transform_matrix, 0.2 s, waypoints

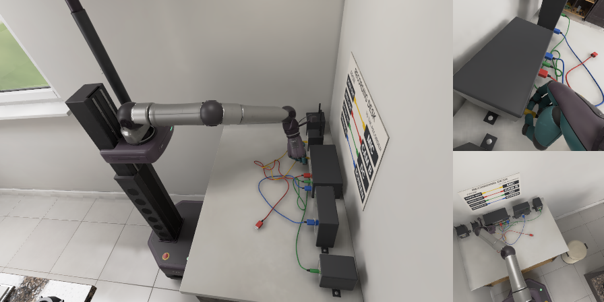R 774 84 33, 33 22 -92, -1 -97 -24, 0, tips 15 36 106, 18 57 109, 7 45 63, -10 43 56, -22 42 51. Base. Camera 694 -759 911, -24 70 -68, 97 16 -18
matrix: 0.942 -0.009 0.334 0.774 -0.089 -0.970 0.224 0.084 0.322 -0.241 -0.915 0.033; gripper: 0.000; thumb: 0.015 0.036 0.106; index: 0.018 0.057 0.109; middle: 0.007 0.045 0.063; ring: -0.010 0.043 0.056; little: -0.022 0.042 0.051
base: 0.000 0.000 0.000

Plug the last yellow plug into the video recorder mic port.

matrix: 0.942 -0.005 0.335 0.775 -0.085 -0.971 0.224 0.085 0.324 -0.239 -0.915 0.034; gripper: 0.006; thumb: 0.015 0.031 0.106; index: 0.018 0.062 0.108; middle: 0.007 0.045 0.062; ring: -0.011 0.042 0.056
base: 0.000 0.000 -0.001
